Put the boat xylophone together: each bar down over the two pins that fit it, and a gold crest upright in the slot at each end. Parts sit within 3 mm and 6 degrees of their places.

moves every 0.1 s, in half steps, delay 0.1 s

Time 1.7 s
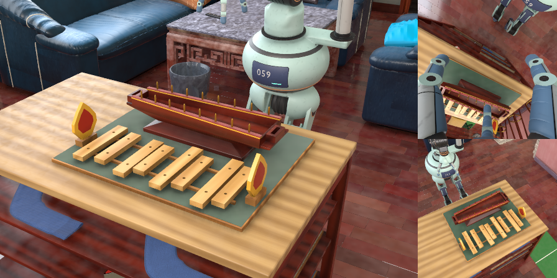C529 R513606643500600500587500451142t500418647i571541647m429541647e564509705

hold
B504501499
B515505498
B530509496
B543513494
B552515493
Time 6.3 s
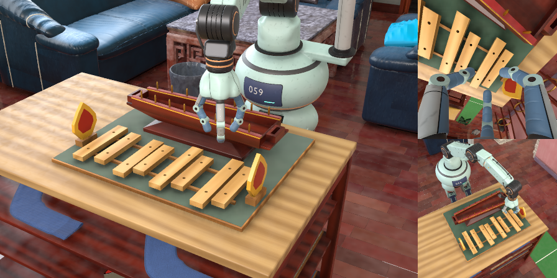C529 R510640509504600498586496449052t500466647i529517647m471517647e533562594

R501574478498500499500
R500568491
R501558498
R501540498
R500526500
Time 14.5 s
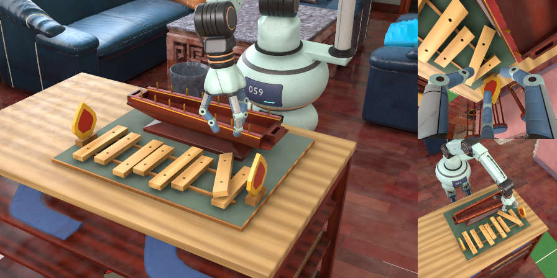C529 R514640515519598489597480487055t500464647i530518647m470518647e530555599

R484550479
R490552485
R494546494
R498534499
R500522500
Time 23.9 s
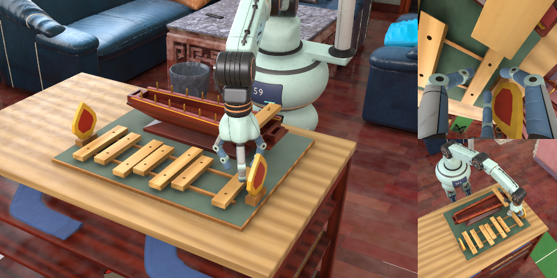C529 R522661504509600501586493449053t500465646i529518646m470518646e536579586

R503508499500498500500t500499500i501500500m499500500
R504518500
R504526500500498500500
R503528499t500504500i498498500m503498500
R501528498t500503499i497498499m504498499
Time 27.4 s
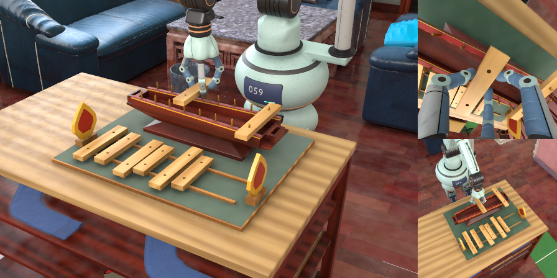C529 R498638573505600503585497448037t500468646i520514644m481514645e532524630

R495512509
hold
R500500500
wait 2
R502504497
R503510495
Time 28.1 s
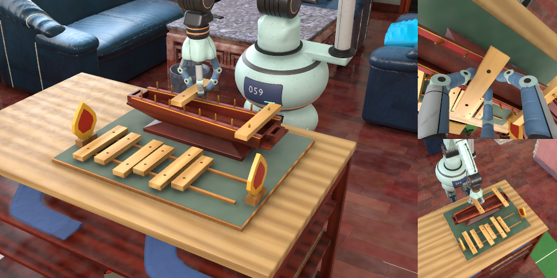C529 R497640574505600503585497448037t500468646i519513644m480513644e532525630

R502516497m500494499
R501518498
R500520500
R500522500
R500520500
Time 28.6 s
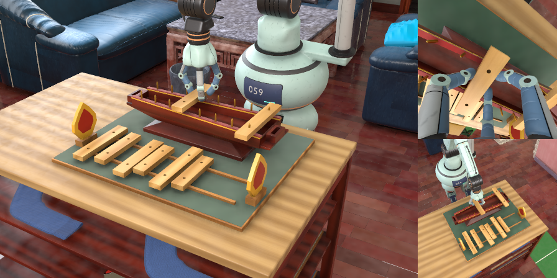C529 R498645573505600503585497448037t500468646i519513644m480513644e530527627

R500518500
R500512500
Ri500493499
hold
hold
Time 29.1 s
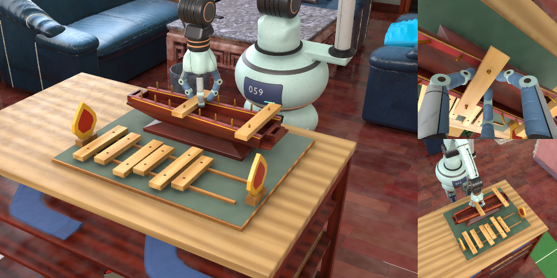C529 R498648573505600503585498448037t500468646i520513644m480513644e529528626

R499500502t500505499i500497500m500497500
R497498501t500501500i499500500m500500501
Rt500498500i502501500m498501500
R500498500t500497500i503502500m497501500
R500484500i503501500
R498468499t500501500i500499500m499500500
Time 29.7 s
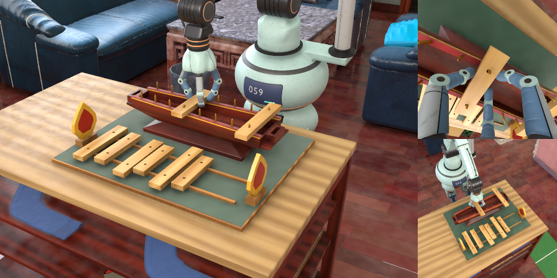C529 R497647573505600503585497448042t500465647i521515645m478515645e530527627

R485456494t500501500i502501500m498501500
R469454482i505502501m495502501
R441470466499500502500t500499500i507503501m493503501
R419490452498500503500i507502501
R409500446498500503500m496501501
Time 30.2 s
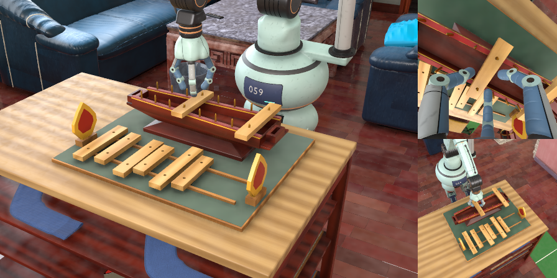C529 R488638568504600503586498448049t500465647i527517646m473517646e526530625

R405500444498500503500i503500501
R403500445498500503500m498500501
R404502446498500503500
R404504446497500505500
R407512445
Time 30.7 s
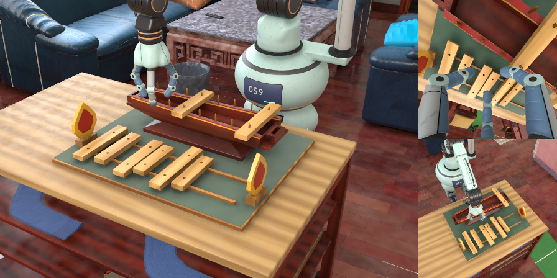C529 R462638553502600502586499448054t500465647i531517647m469518647e511549614

R419536452
R436562463498500503500
R460582477
R482586487
R494572494
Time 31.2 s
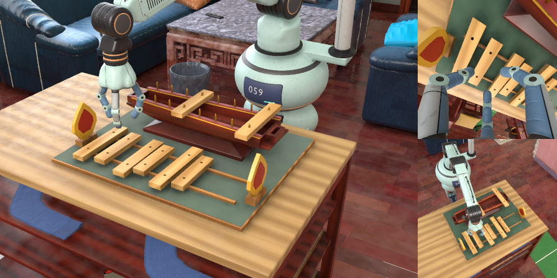C529 R446650544500600501586500449054t500465647i531517647m469517647e502571607

R498546499
R502522501
hold
hold
hold
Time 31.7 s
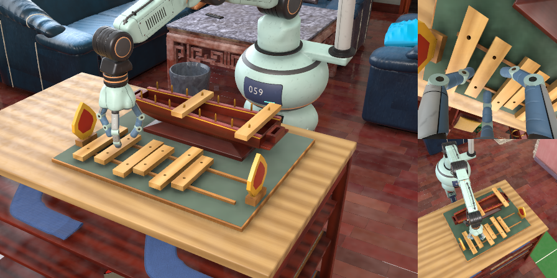C529 R445661543500600500586500449054t500465647i531517647m469518647e501576606

R500514500
R502530501t500501500m501500500
R502536501t500504499i495497499m505497499
R502532501t500504500i497498500m503498500
R502520501t500503499i495498499m505497499
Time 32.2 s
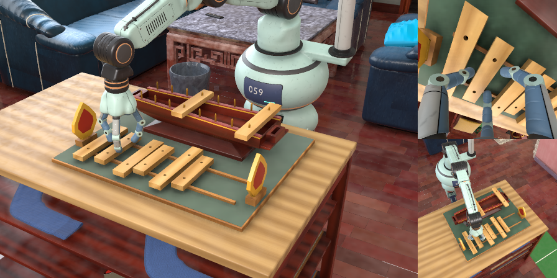C529 R445666543500600500586500448053t500466647i530517647m470517647e500578606

R500508500t500506499i492496498m508495498
Rt500509497i490494496m511494496
Ri492494497m508495497
Rt500509497i496494498m505495498
Rt500510497i497494499m502494499
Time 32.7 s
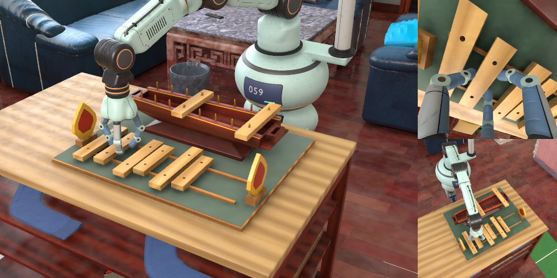C529 R445668543500600500586501448039t500469646i521515644m479515645e500579605

R500498500t500509498i495495498m505494498
R500486500
R500468500
R500444500i496494498
R500424500
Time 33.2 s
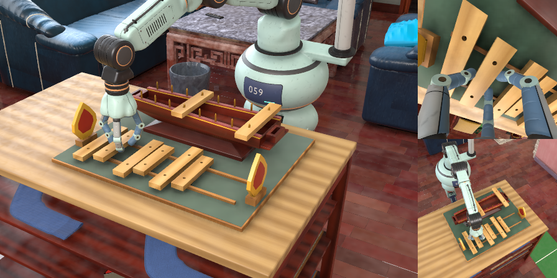C529 R445664543500600500586500449037t500469646i520515644m480514645e501576606

R503406502
R508402507
R521414519
R539434533
R559460550
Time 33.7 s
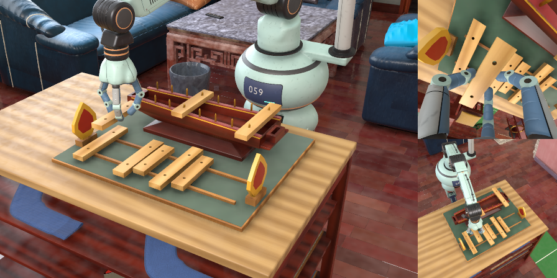C529 R449641546499600500586501448037t500469647i519514644m481514645e506558611

R573482562
R580494566
R582498567t500510497i498494499m503494498
R579500568501502498500
R577500567
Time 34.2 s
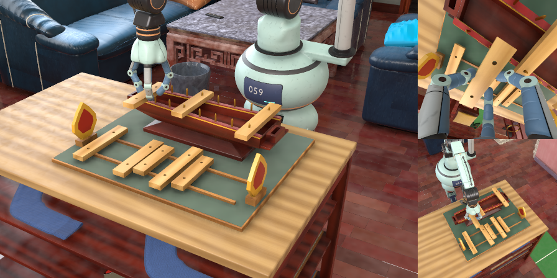C529 R467637561499600500586501448037t500469647i519514644m481514645e518537621

R569502560
R557502549
R536510530
R517516514
R506514506
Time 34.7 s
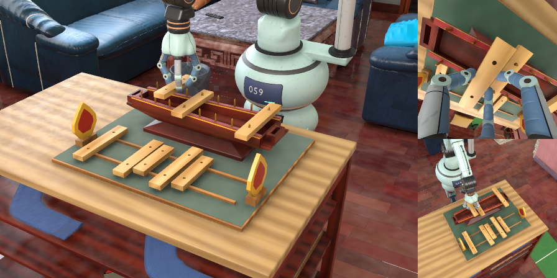C529 R483638575499600500585500448037t500469647i520514645m481514645e528526631

hold
R500500500
Ri498493498m502493498
hold
R501504498i496495498m504495498
R503510499500498500500
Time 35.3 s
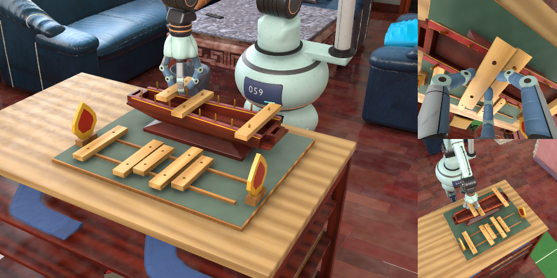C529 R484640576500600500585500448037t500469647i520514645m481514645e527526631

R503514499
R501518498
R500520500
R500522500
R500522500
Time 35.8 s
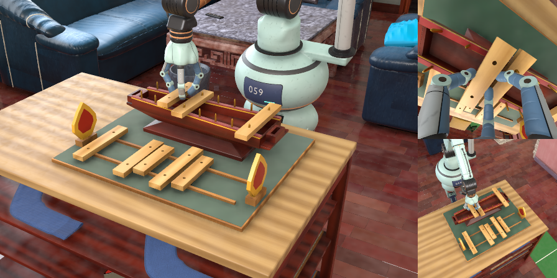C529 R484645576500600500586500448036t500469647i519514644m481514645e526528629

R500520500
R500510500
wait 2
Rt500507498i498496499m502496499
R497500501t500502500i499499500m501499500
Rt500499500i501501500m499501500
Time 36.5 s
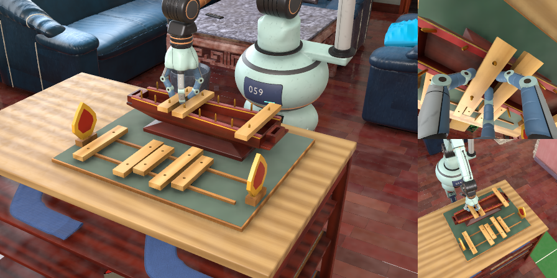C529 R484647576500600500586500448037t500469647i519515645m481515645e525529628

Rt500497500i503501500m497501500
Rt500496500i504501500m496501500
R500498500i503501500
R500486500t500500499
R501470498t500503500i500499500m501500500
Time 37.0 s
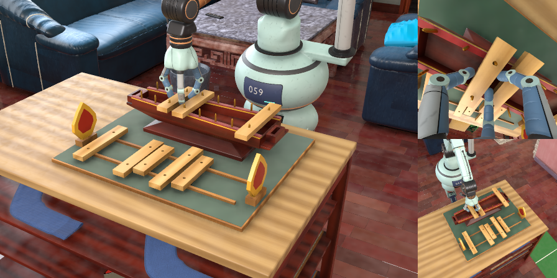C529 R484647576500600500586500448044t500465647i522517645m478516645e526528628

R501458487499500497500i500499500m500499500
R500458468i503500501m497500501
R499472437498500496500i504500501m495500501
R499490412496500495500i504500502
R498500398497500494500i503500501m497500501
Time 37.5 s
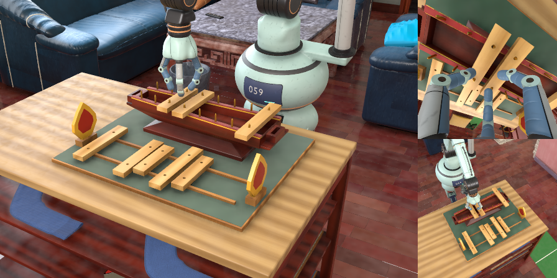C529 R484638566502600499586498448045t500468647i525516645m475516646e525531625

R498502393497500494500m498500501
R499502392496500495500i501500500
R499502392494500494500
R499504392494500494500
R497512395496500495500
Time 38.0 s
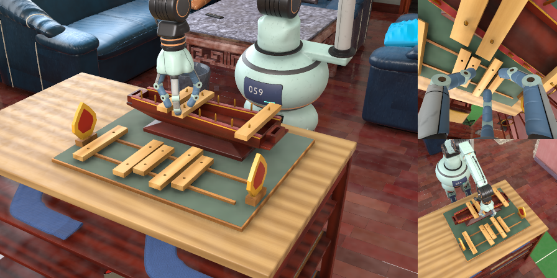C529 R484638537508600496585491449048t500468647i527516646m473516646e520549608

R499534409496502495500
R499558428
R498576455
R497582480
R498566495
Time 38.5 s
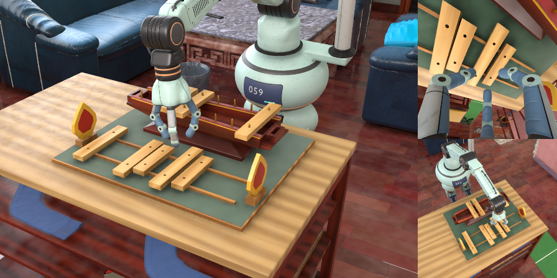C529 R484649518511599495585488448048t500468647i527516646m473516647e517571597

R500544500
R500520500
hold
hold
hold
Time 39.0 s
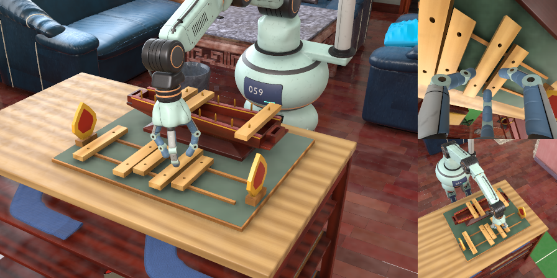C529 R484660518510599494585488448048t500468647i527516646m473516647e517575595

R502512501
R504524505500498500500
R504528505
R503526502
R502526501
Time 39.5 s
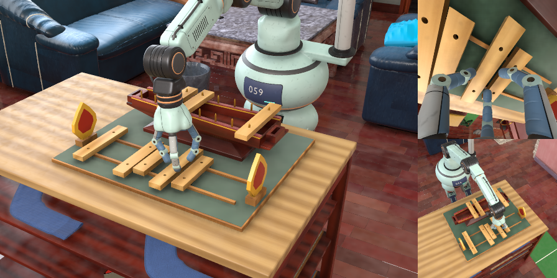C529 R484665518510599494585488449048t500468647i527516646m473516647e517576595

R500520500
R500512500
Rt500501500
hold
Rm500499500
Ri496497500m504497500
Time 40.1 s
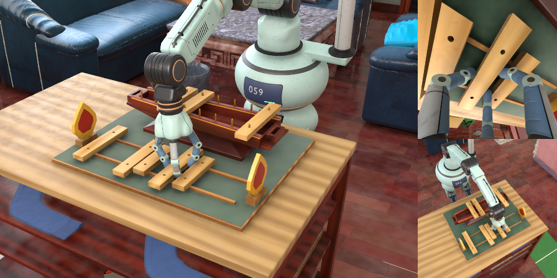C529 R484668518510599494585488449048t500468647i527516646m473516647e517578595

hold
Rm504497500
Ri496497500m505497500
Ri496497500m505497500
Ri496497500m505496500
Ri495496499m505496499
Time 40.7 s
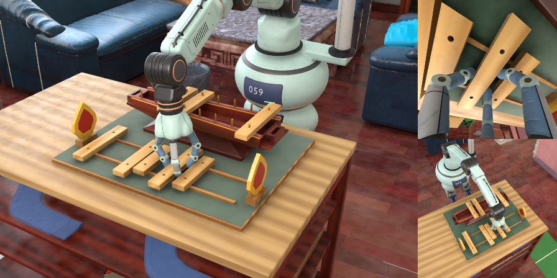C529 R484668518510599494585488449042t500467647i523514647m478514647e517578595

Ri495496499m506495499
Ri495496499m502498499
Ri495496499
Rt500502499
Ri495496499
hold
